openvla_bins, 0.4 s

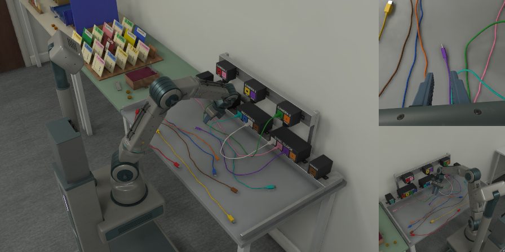R 88 -32 1957, -36 49 80, 66 -47 59, 25. Base. Camera 1279, -2 -79 -62

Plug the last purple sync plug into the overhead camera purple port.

115 136 161 128 113 116 58 128 128 128
